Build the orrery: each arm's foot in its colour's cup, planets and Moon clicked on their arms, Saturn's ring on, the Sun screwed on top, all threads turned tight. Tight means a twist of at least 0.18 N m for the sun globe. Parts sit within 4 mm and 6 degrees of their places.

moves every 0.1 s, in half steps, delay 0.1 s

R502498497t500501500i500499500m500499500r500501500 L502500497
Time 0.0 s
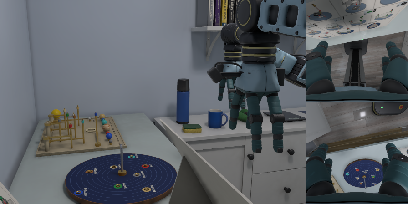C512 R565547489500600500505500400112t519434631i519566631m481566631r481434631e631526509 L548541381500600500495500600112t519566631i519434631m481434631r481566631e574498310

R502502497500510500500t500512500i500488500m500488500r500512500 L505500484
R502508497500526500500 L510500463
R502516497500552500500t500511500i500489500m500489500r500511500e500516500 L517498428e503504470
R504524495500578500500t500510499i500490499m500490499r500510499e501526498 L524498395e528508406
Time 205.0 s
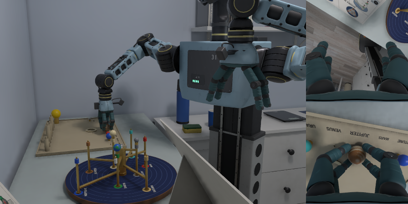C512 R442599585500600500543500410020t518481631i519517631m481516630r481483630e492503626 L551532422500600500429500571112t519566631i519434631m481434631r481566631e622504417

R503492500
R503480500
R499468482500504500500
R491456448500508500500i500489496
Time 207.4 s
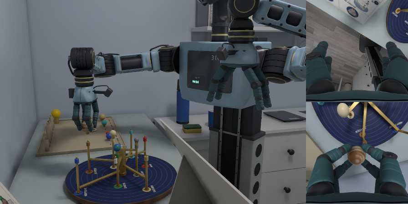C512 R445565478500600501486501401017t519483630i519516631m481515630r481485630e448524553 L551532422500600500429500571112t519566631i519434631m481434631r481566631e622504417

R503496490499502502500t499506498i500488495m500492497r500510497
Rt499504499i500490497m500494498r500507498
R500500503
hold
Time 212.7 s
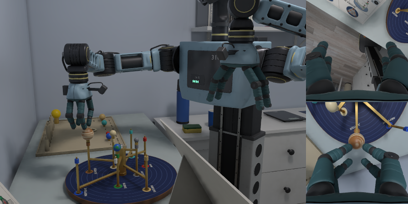C512 R441563475500600500484500401018t518484631i519518631m481516631r481483631e448522550 L551532422500600500429500571112t519566631i519434631m481434631r481566631e622504417

Rt500505500i500496500m500495500r500504500
Rt500505500i500496500m500495500
Rt500505500i500496500m500495500r500504500
Rt500505500i500496500m500495500
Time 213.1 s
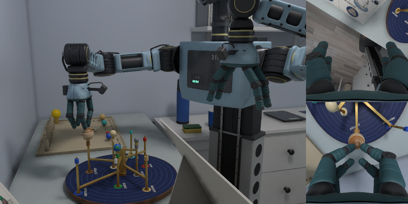C512 R441563475500600500484500401007t518490631i519514631m481511631r481486631e448522550 L551532422500600500429500571112t519566631i519434631m481434631r481566631e622504417

Rt500505500i500496500m500495500r500504500
Ri500499500m500495500r500504500
Ri500502500
R500502503m500498500r500504500
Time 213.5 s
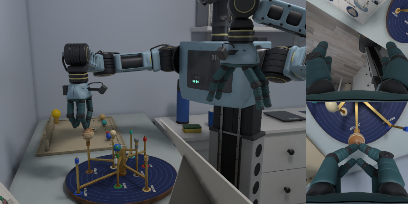C512 R441563475500600500484500401000t518495631i519511631m481506631r481490631e448522550 L551532422500600500429500571112t519566631i519434631m481434631r481566631e622504417

R500508503r500504500
R500514503r500504500
R502516501t500503499i500496499m500494497r500504498
R502520501t500511495i500481492m500480489r500518490
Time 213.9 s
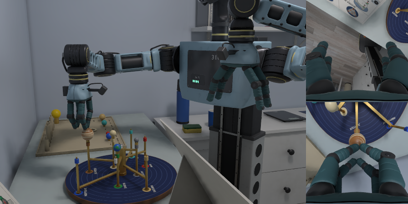C512 R441564475500600499484499401000t518498630i519513631m481506632r481492631e448522550 L551532422500600500429500571112t519566631i519434631m481434631r481566631e622504417

R502520501502500501500t500519488i500467479m500466475r500532477
R500522500t501524482i500458467m500459463r500540466
R499522502
Ri500459468
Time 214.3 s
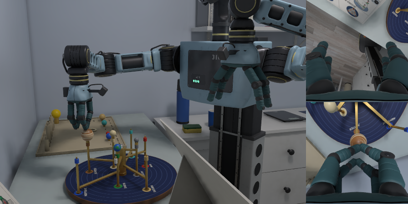C512 R441564475500600499484499401000t518502628i519511630m481503631r481494630e448523550 L551532422500600500429500570112t519566631i519434631m481434631r481566631e622504417

hold
Rt500522484
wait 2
R499500504t500518487i500463473m500464469r500536471
R500478507t500503496i500478488m500482486r500519487
R499450514503502502500t500485503i500501499m500508499r500495499
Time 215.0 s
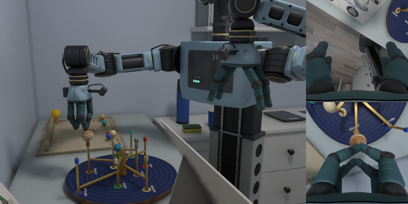C512 R441564475501600499484499401000t518502627i519511630m481503631r481494630e448523550 L551532422500600500429500570112t519566631i519434631m481434631r481566631e622504417

R500426527502504501500t500479503i500510501m500517500r500486501
R498440559502510501500t500482503m500516501
R497474590500516500500
R493514620500520500500
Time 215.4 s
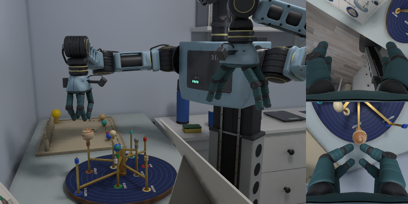C512 R441556478500600500482500402016t518483630i519516630m481515630r481485630e448520553 L551532422500600500429500571112t519566631i519434631m481434631r481566631e622504417

R490540640500524500500e502512637
R490554650501526498500e514506651
R494558655501528498500
R498560656501528498500
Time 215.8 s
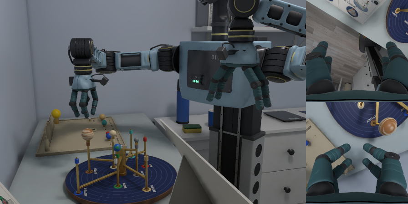C512 R439560498499600499470499405024t518479631i519520631m481520631r481480631e448521573 L551532422500600500429500571112t519566631i519434631m481434631r481566631e622503417

R501560656501528498500
R502562654501528498500
R504562655503528500500
R505560654503526500500
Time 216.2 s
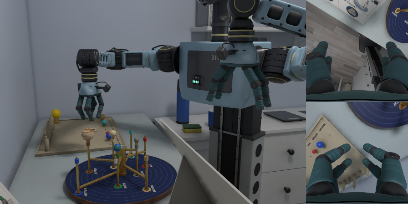C512 R439570523500600499455499411024t518479631i519520631m481520631r481480631e456520598 L551532422500600500429500570112t519566631i519434631m481434631r481566631e622504417

R506558655503526500500
R509558654501526498500
R510558653501526498500e604452575
R512554644501526498500
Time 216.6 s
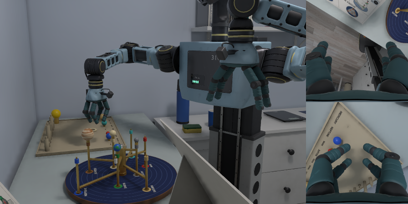C512 R440580548500600500443500418024t518479631i519520631m481521631r481480631e472512616 L551532422500600500429500570112t519566631i519434631m481434631r481566631e622504417

R511548628500524500500
R510538603502520501500
R510528577502514501500
R507518548
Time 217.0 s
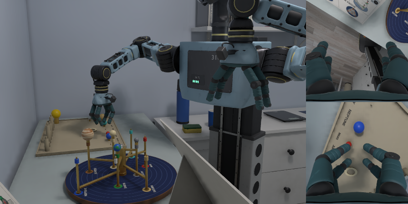C512 R441588570500600499432500427024t518479631i519520631m481521631r481480631e487505625 L551532422500600500429500570112t519566631i519434631m481434631r481566631e622504417

hold
hold
hold
hold
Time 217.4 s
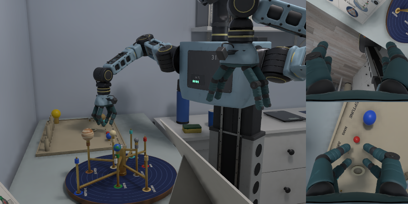C512 R442590575500600500430500429024t518479631i519520631m481521631r481480631e490504626 L551532422500600500429500571112t519566631i519434631m481434631r481566631e622504416

hold
hold
R503498500
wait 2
R503524500
R502548501
R502558501
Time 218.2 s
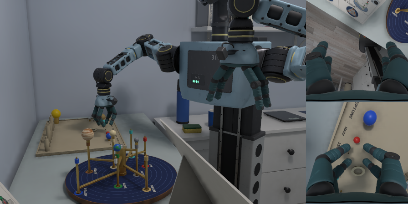C512 R442592575500600500430500429024t518479631i519520631m481521631r481480631e490504626 L551532422500600500429500571112t519566631i519434631m481434631r481566631e622504417

R502552501
R502536501
R504524501
R502512501
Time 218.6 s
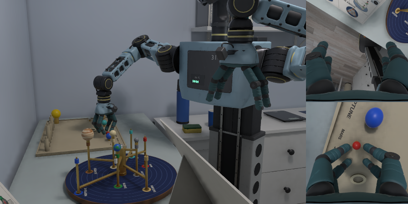C512 R442600575500600500430500429024t518479631i519520631m481521631r481480631e486505624 L550532422500600500429500571112t519566631i519434631m481434631r481566631e622504417

hold
hold
hold
Rt500504500i500496500m500496500r500505500
hold
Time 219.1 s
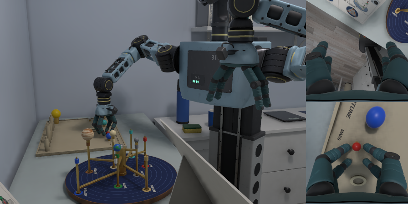C512 R442602575500600500430500429024t518479631i519520631m481520631r481480631e485505624 L551532422500600500429500570112t519566631i519434631m481434631r481566631e622504417

Rt500504500i500496500m500496500r500505500
Rt500504500i500496500m500496500r500505500
Rt500504500i500496500m500496500r500505500
Rt500505500i500496500m500496500r500505500
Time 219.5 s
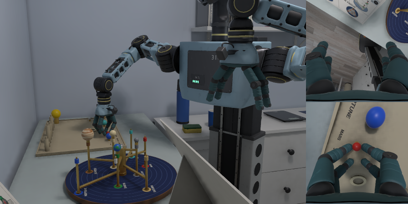C512 R442602575500600500430500429015t518484631i519516631m481516631r481486631e485505624 L551532422500600500429500570112t519566631i519434631m481434631r481566631e622504417

Rt500499500i500501500m500496500r500505500
Rm500496500r500505500
Rm500496500r500505500
Rm500496500r500505500
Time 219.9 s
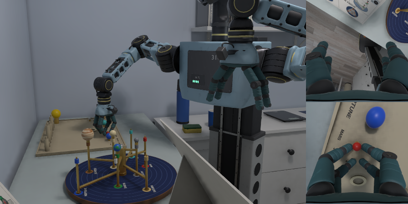C512 R442601575500600500430500429016t518484631i519517631m481511631r481491631e485505624 L551532422500600500429500570112t519566631i519434631m481434631r481566631e622504417

Rm500496500
Rm500496500
Rm500499500
Rt500505499i500493498m500494498r500507497
Rt500505500i500495500m500496500r500502500
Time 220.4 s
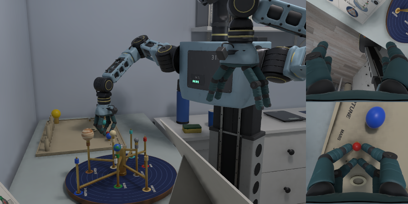C512 R442602575500600500430500429017t518484631i519517631m481508631r481494632e485505624 L551532422500600500429500571112t519566631i519434631m481434631r481566631e622504417

Rt500503500i500498500
Rt500503499i500495498m500494497r500507497
R503500500t500507497i500488495m500488494r500514493
R503498500t500510495i500483493m500484491r500518490
